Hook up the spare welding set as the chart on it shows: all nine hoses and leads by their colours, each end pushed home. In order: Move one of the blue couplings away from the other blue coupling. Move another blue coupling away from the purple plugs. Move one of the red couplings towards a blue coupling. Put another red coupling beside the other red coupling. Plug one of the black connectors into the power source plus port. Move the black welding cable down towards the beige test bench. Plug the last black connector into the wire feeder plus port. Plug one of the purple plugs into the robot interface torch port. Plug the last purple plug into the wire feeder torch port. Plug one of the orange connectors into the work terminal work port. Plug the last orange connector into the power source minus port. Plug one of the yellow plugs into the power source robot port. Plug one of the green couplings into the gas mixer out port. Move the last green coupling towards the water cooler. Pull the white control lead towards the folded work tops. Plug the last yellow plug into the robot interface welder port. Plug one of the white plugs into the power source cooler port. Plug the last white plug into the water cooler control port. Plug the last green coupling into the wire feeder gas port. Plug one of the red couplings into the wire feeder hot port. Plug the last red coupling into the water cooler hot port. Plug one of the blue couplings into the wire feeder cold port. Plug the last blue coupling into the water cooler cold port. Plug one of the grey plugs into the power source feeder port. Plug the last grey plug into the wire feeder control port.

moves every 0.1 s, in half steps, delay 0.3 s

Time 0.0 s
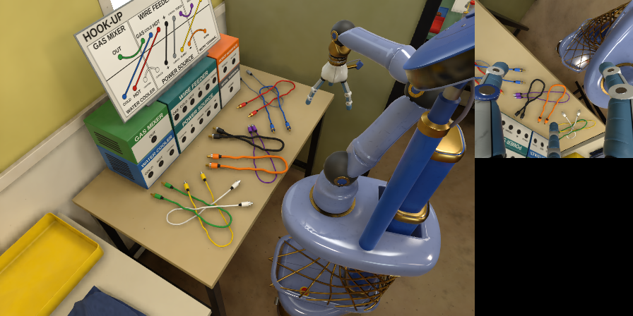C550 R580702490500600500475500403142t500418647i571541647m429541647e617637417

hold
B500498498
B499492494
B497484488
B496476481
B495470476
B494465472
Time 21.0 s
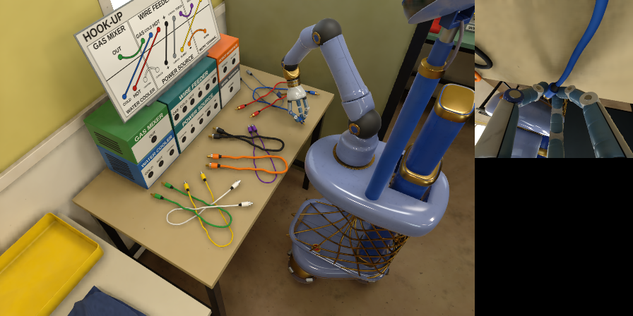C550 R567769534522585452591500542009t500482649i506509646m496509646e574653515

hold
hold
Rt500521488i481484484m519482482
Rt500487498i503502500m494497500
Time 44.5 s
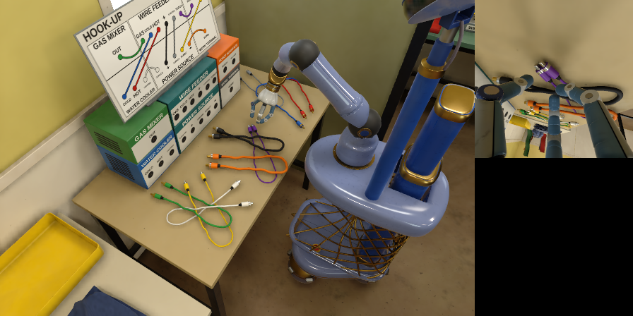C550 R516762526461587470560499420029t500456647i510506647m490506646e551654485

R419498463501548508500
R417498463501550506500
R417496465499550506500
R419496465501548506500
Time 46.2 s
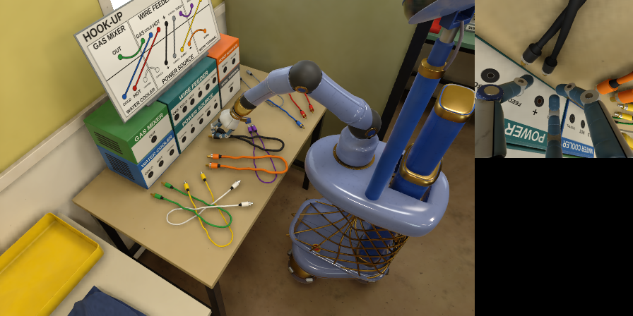C550 R471762509442581513477500403029t500456647i510506647m490506646e548655458

R504528502500498500500
R514514503
R520504504t500501499
hold
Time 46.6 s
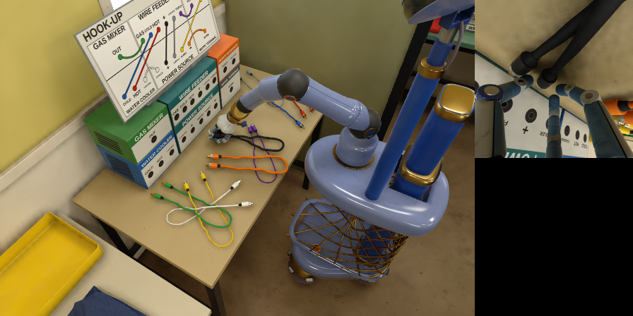C550 R468771510442581508486500401029t500456647i510506647m490506646e541664459

R504500500t500501499i502499500
Ri501500500
Rt500499500
Rt500499501i502500501
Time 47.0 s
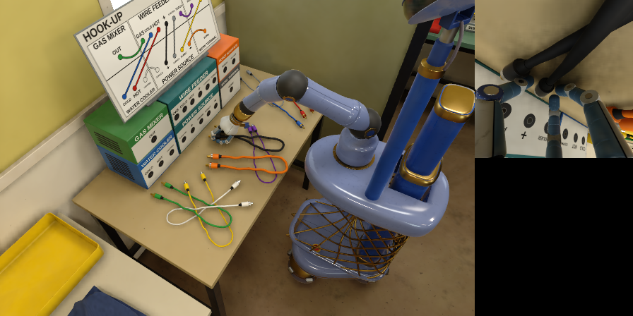C550 R471773511442581508486500401027t500458646i509506646m490506646e540664460

Rt500498501
Rt500498501i503501502
Rt500514501i496497500m505497499
Rt500512504i492494499
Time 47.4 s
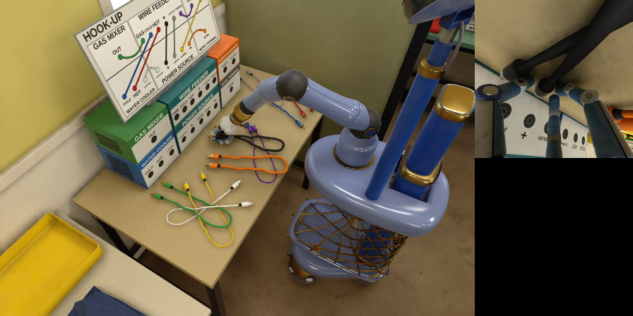C550 R471774511442581508486500401027t500458646i510506646m490506646e540664460

Rt500509504i490494498m504497499
Rt500503502i493496497
R500500500i494497495
Rt500503500i498499497
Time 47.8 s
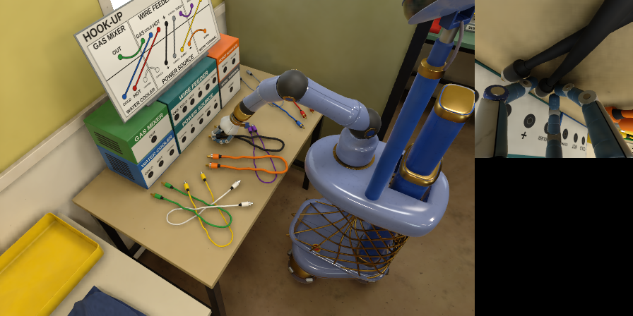C550 R471774511442581508486500401017t500466648i507504647m493505646e540664460

Ri500500498
Ri500500499
hold
hold
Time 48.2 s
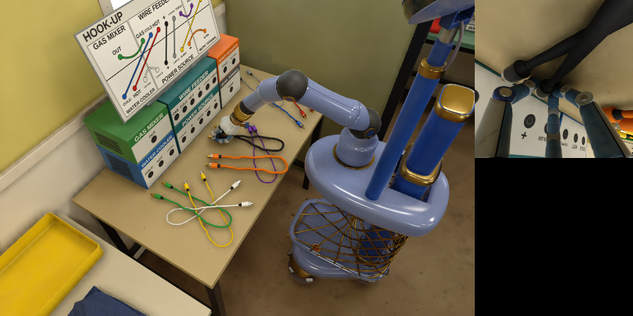C550 R471774511442581508486500401016t500466651i505503646m492503646e540664460

R500474500t500515495i501500500m503499500
R500446500t500522492i494496496m507496496
R500434500t500532486i478487484m521487484
R500440502t500539479i465477466m531478468
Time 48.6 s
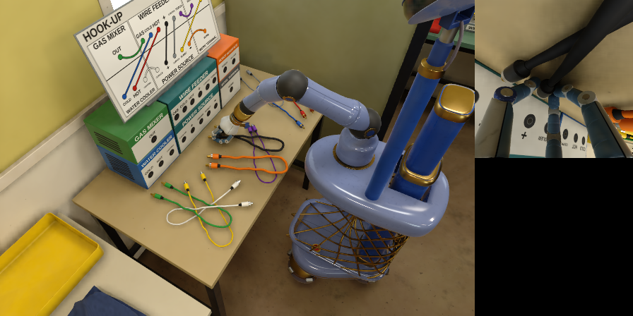C550 R471774511442581508486500401016t500467651i506504646m493504646e540664460

R500464502t500540477i463475460m533475463
R500488500i464476461m533477465
Ri465476463
Ri466477464
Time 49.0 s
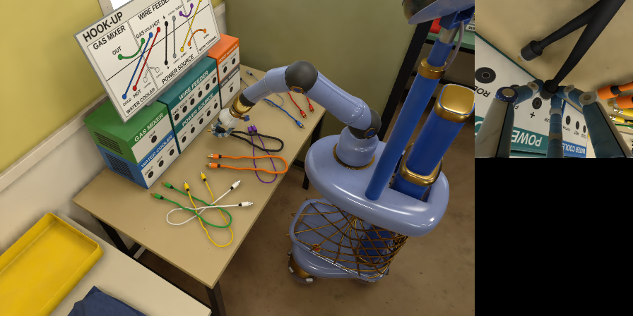C550 R471761511442581508486500401013t500474649i506507646m495507646e547656460

R500498498500502500500
R500496480498518496500e505496470
R500494462497536492500e512496447
R495494449497548490500e507514412
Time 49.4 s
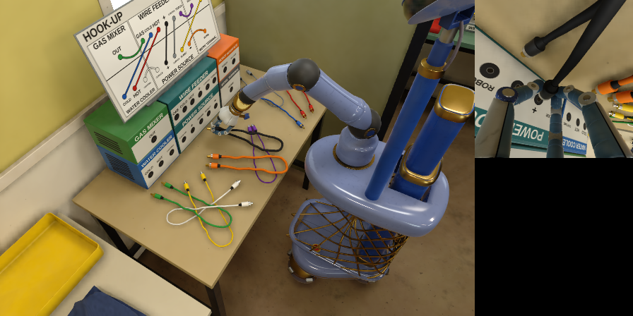C550 R471760511442581508486500401012t500474649i506507646m496507646e548655461

R491494447497554490500e496554367
R480496458499550492500e484586362
R457506486499536494500e466592420
R442516514498520496500t500538478i465476462
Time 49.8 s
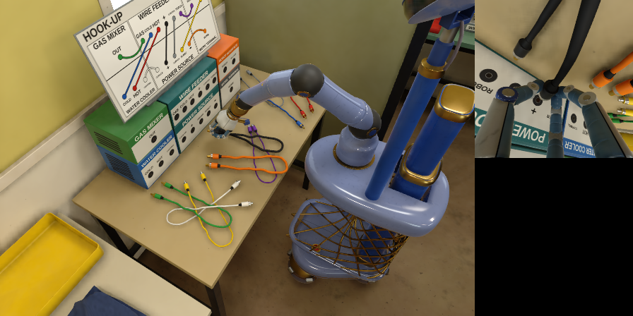C550 R471759504449584518464499407012t500475649i506507646m496508646e549655450

R447516527
R464506520
R483500510
hold
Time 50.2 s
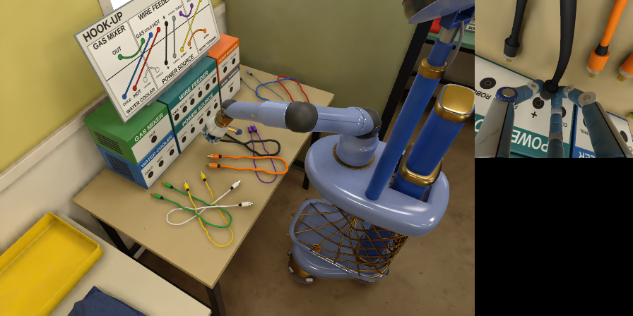C550 R463760501460587529440500420012t500474649i506507646m496507646e543673432

hold
hold
hold
hold
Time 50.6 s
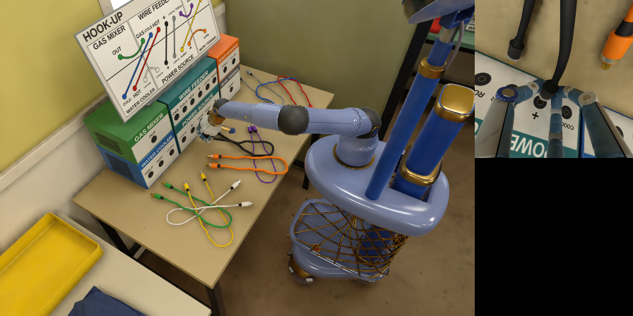C550 R458761504460587530440500420012t500474649i506506646m496507645e539677435

Rt501538479i464477461m531477466
R500500500500502500500
hold
hold
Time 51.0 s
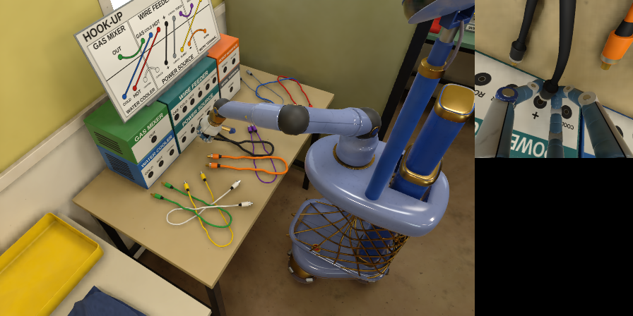C550 R458761504460587530440500420012t500474649i506506646m496507645e539676435

hold
hold
hold
hold
R487498505500506498500t501538479i463478460
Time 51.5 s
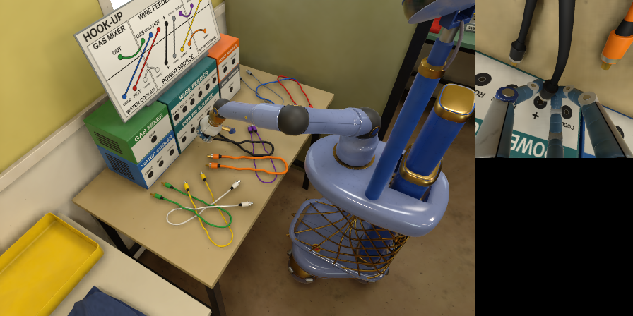C550 R458761504460587530440500420012t500474649i506506646m496507645e539677435

R475498507500510498500
R475500511
R481498512
R485498509
R487498507
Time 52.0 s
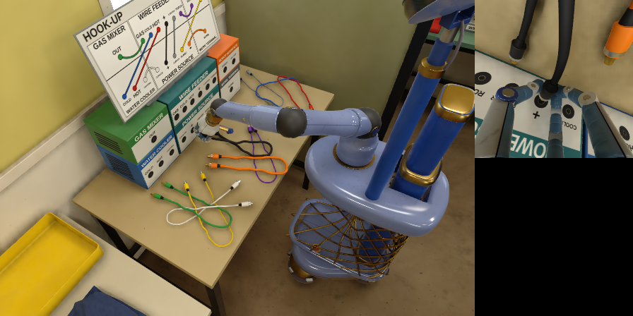C550 R455761505462587531437500422012t500474649i506506646m496507645e538680435

R489498507
R489498507t501538479
Rt501538479i463478459
Rt501538479
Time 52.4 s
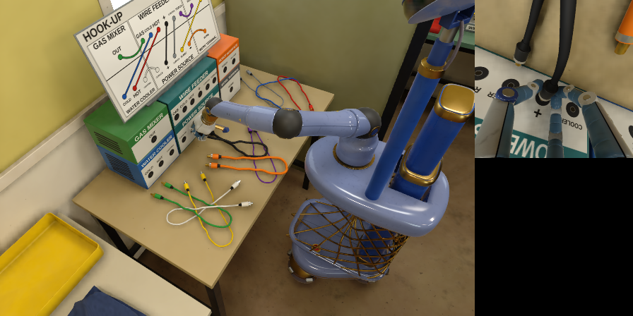C550 R451761507462587532437500423012t500474649i506506646m496507645e535683437

R498498502t501538479
Rt501538479
Rt501538480
R491498505t501538480
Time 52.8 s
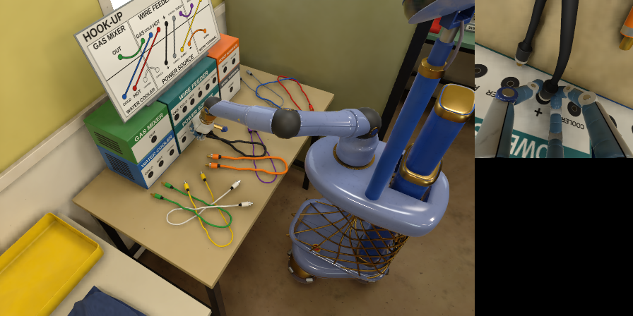C550 R450761508462587531437500423012t500474649i506506646m497507645e535684438

R483498508t501540477i466478465
R483498510500502500500t501540476
R485496509498502498500t501540477i464478463
R483496508496502498500t501540477
R483496510498504498500t501540478
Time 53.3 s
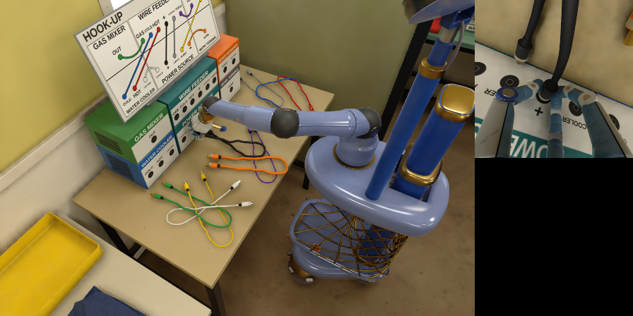C550 R449761508462587531436500423012t500474649i506506646m497506645e534685440

R481496508500506500500t500541475i465478465
R479498508
R483498510500494502500
R485498512502486502500
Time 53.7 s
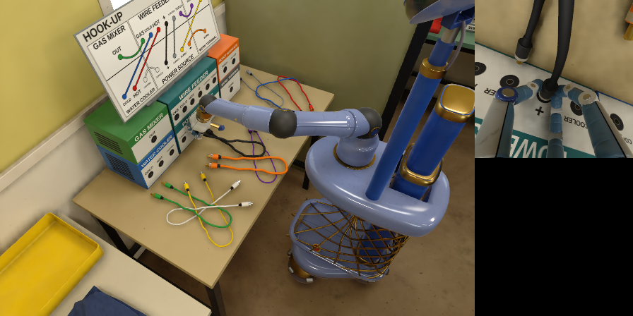C550 R448761509466589531435501424012t500473649i507505646m498506644e532687442

R487500511502492504500
R487500507502502504500
R492498501502504502500
R496498500500502500500
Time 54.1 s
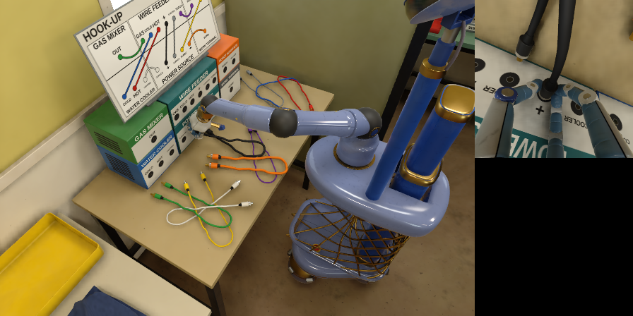C550 R447761509462587531438501422012t500473649i509505646m499506644e533686442

R500498498
R500498498
R498498500
R494498501
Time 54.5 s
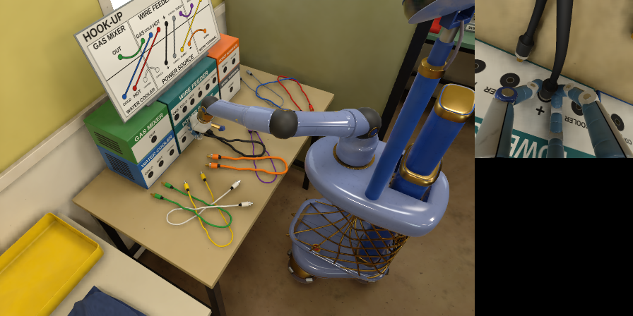C550 R447761509462587532436501423012t500473649i508505646m499506644e533686440

hold
R494498501
hold
hold
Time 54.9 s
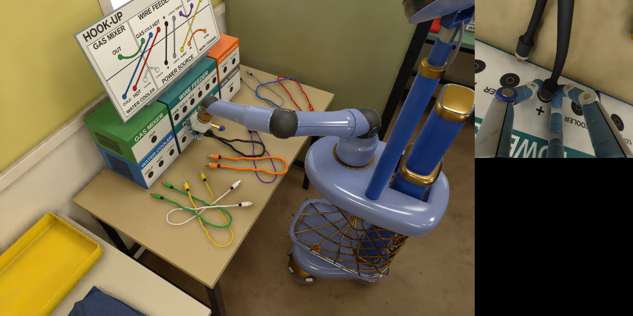C550 R447761509462587532436501423012t500473649i508505646m499507644e533686440

Rt500505496i496497497m498501500
Rt500483498i504502500m489507503
Rt500485498i503502500m489507502
Rt500482498i500501500
Rt500485499i498499500m488506502
Rt500493501m486507504
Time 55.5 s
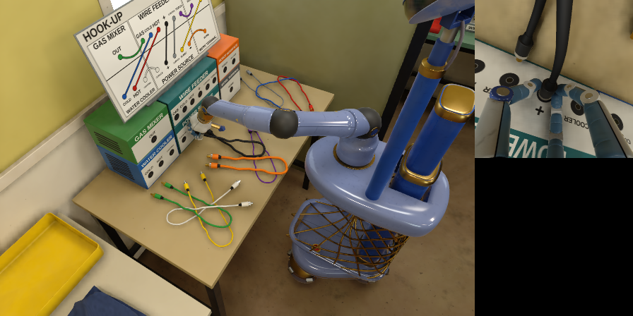C550 R447761509462587532436500423020t500466647i511506646m497508645e533686440

Rt500499502m483507506
Rt500503502m481507507
Rm480506507
Ri498499499m480505507
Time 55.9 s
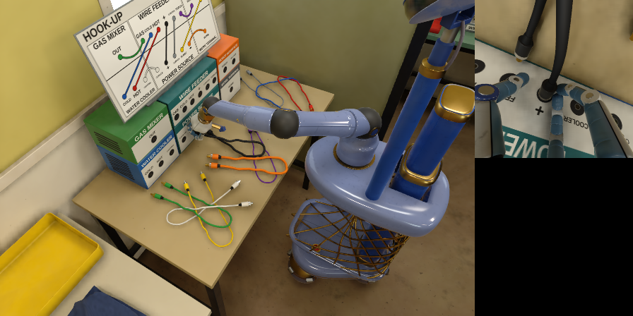C550 R448761509461586532437500423032t500450647i511507647m496509644e533685440

Ri498499499m480504507
Rm480504506
R494496503i499500500
R503484492i500501500m481504504
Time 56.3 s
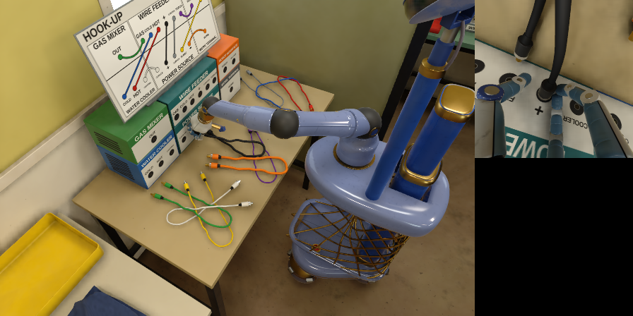C550 R448761509461586532437500423030t500452648i510506646m494509646e533685440

R518468480i501500500m483504503
R549460475502502500500i501500500m488505502
R574462488502506502500t500501499m503502498
R579488532505512507500t500502499m510497497
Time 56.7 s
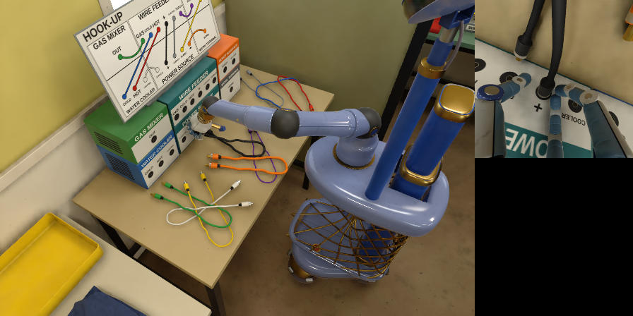C550 R449759507462587532436500423033t500453648i509506646m487509649e534685439

R566516579507516507500t500503498m510494497
R532530580507516507500t500503499m506494498
R498528554506512505500m503496499
R468522521504506502500
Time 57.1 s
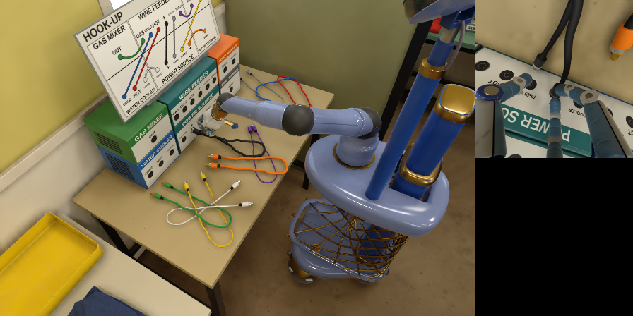C550 R463754510460584537432500427034t500454648i510506646m486511648e542674432

R454516497
R469508493
R488500495
hold
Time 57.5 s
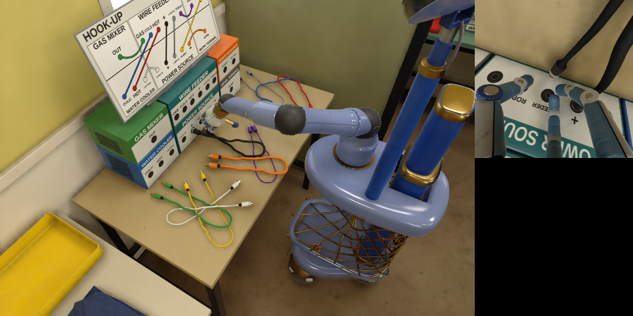C550 R462759520460582542427500431028t500456647i510506646m490507647e537678437

hold
R502528500
R504556498502498500500
R504560498
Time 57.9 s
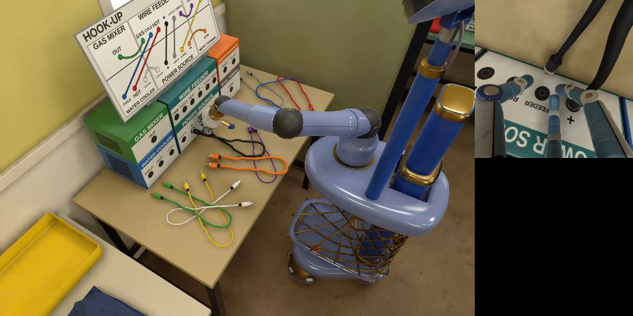C550 R458760519460581543427500432028t500457647i510506646m490506646e536682437

R504556500
R502544500i507498502
hold
hold
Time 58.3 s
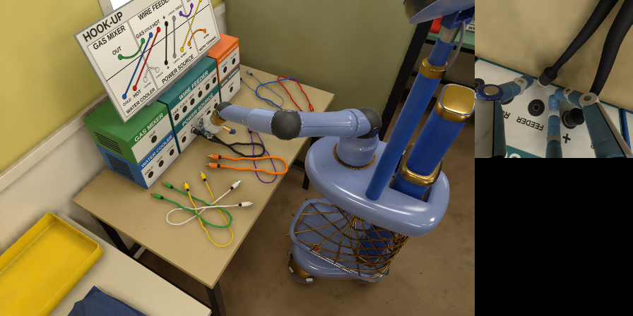C550 R458768519459581542428500431026t500457647i503508644m490506647e535684438

hold
R498506500
R498488500
R498478500512498499500
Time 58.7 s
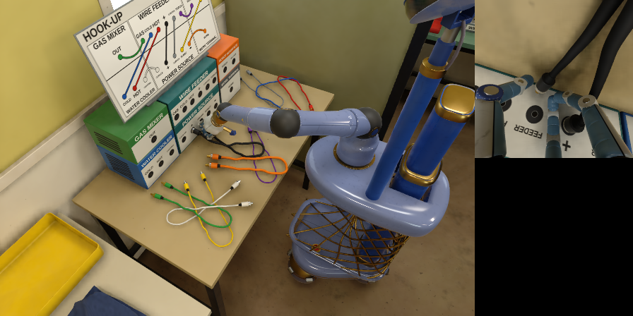C550 R459770519459582540427498431029t500457647i498510643m487506648e534684439

R498472498512498501500
R498482498510498501500
R498494500
hold
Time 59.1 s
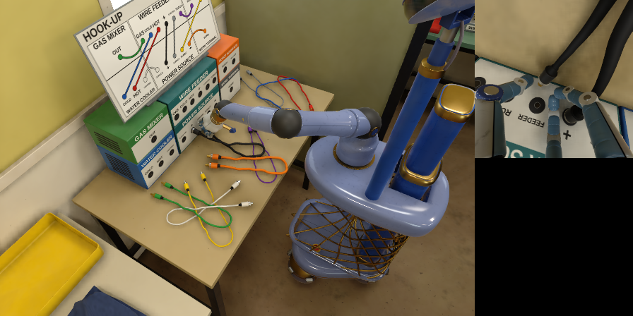C550 R459765518460581542428500431026t500457647i505506645m489506647e535683438

hold
R504506496488502485500
R507510493473506469500
R511514491462506460500
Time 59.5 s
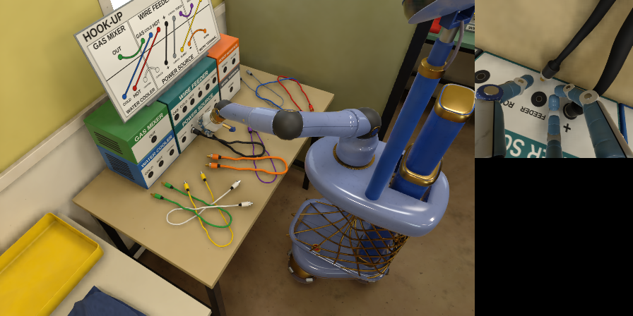C550 R458764518459580544429502430027t500457647i508505646m490506647e536683436

R515516491456506455500
R515518493458506455500
R513522493464506462500
R509532495476504477500
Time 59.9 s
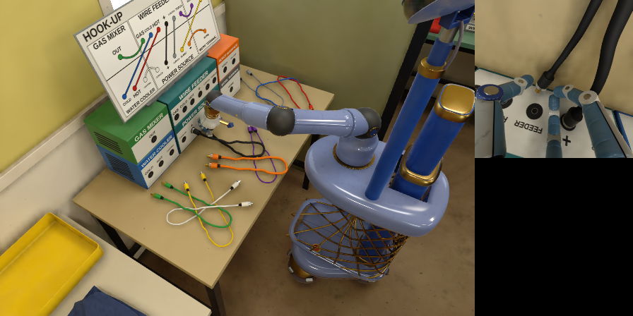C550 R461766517481595526426504433026t500457647i506505645m490506647e532686444

R504540498
R502530498
hold
hold
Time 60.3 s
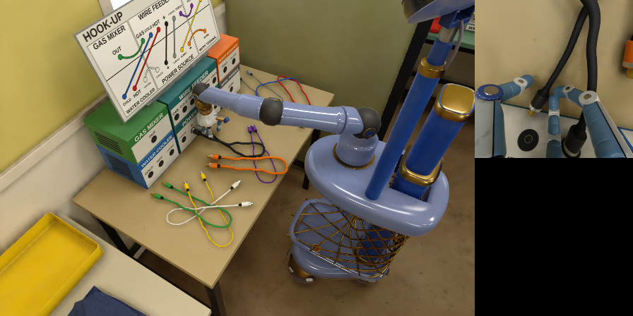C550 R463772515504600505425506435026t500457647i506506645m490506647e526695464

hold
R498504496
R498502496
hold
R500504498
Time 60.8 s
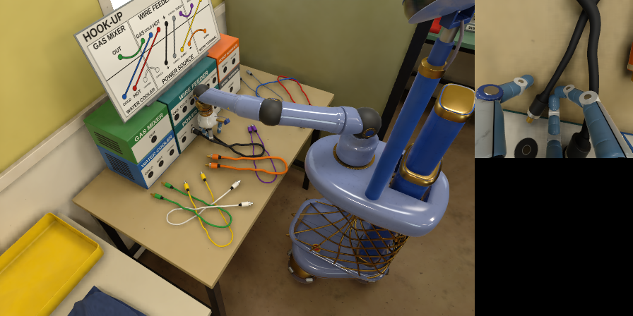C550 R464774515504600503425505435026t500457647i507506646m490506647e526697466

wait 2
Rt500511500i498498500m505497499
Rt500513504
Rt500516502
Rt500519499
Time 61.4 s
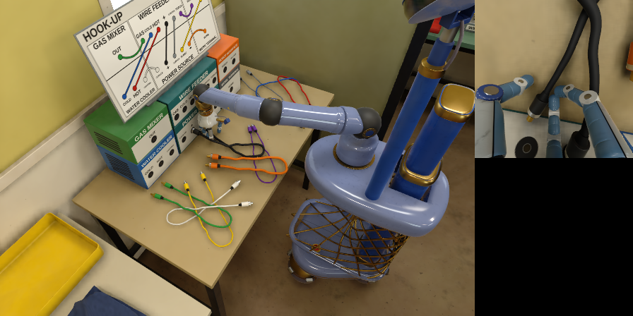C550 R464774515504600503425505434026t500457647i507506646m490506647e526696466

Rt500523495
Rt500523494i499499499
Rt500521493m502498498
Rm503495497
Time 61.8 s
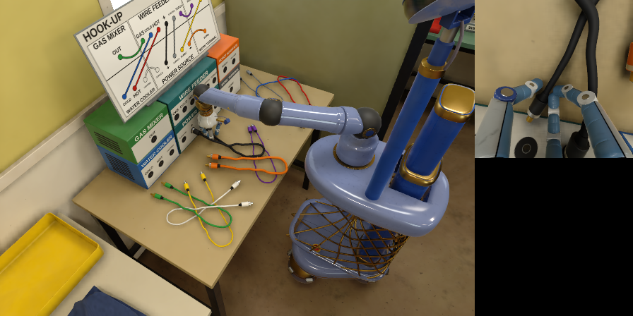C550 R464774515504600503425505434013t500472649i506504646m493504647e526696466

Rm505490495
Rm504490496
Rm505487495
Rm507483493
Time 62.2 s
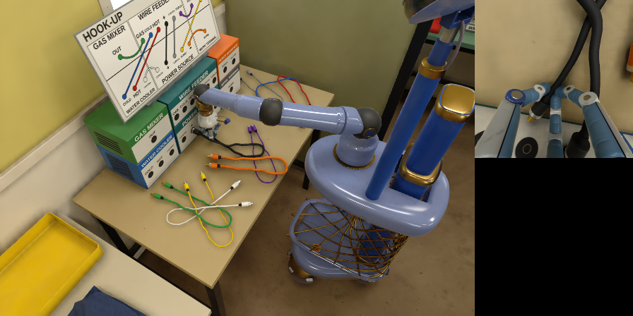C550 R464774515504600504425506434007t500485649i506508647m493508647e526696465

R496500498m508479491
R496480498m509478489
R500460500m510478488
R518460516m510478487
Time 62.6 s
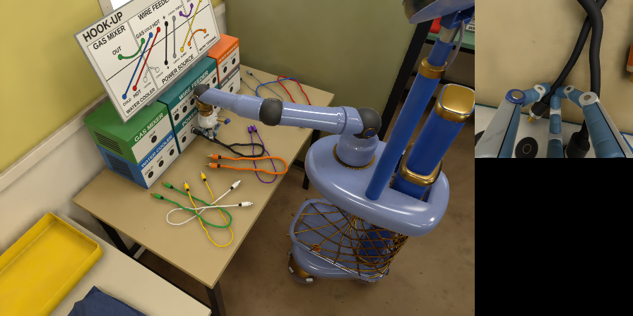C550 R464774515504600504425506434007t500485649i506508647m493507647e526696465

R539470534
R550490543t500519491m510478487
R548510543t500529482
R529530527t500530481
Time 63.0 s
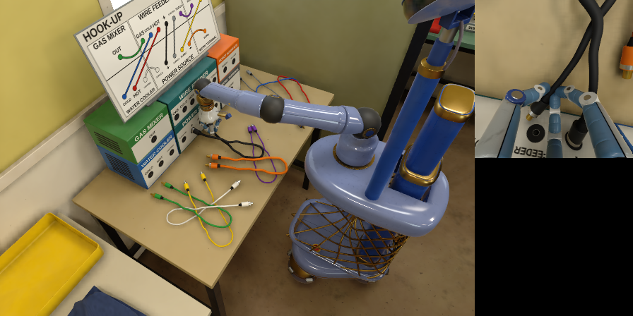C550 R465768516504600504425506434007t500485649i506508647m493506647e527692464

R511540509
R502528500
hold
hold
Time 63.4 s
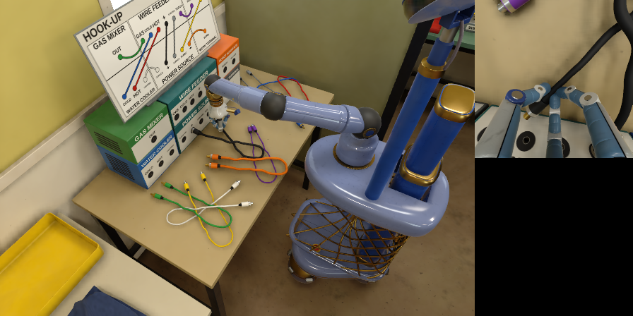C550 R474769525503600504425505434007t500485648i506509647m493506647e528689465

hold
Rt500512493i504496500m498501500
Rt500487499m496502500
Rt500489497m495502500
Rt500490496m497500500
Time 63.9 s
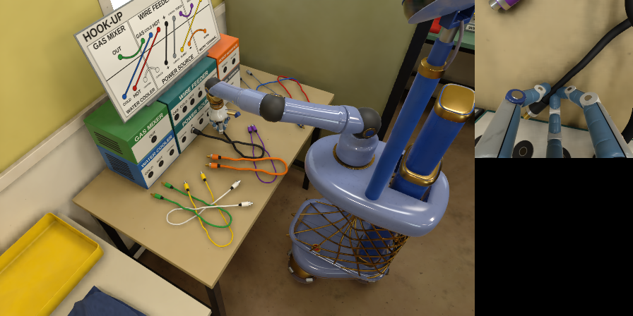C550 R475773525504600505425506434007t500486648i506510646m493506647e527691465

Rt500482499m500499500
Rt500480501
Rt500485502
Rm500499500
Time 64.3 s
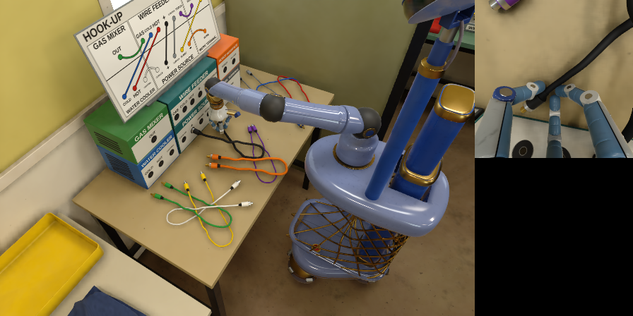C550 R475773525504600505425506434016t500475645i508506646m489508647e527691465

hold
hold
R500476500
R500456502506500505500
R496460504518498520500
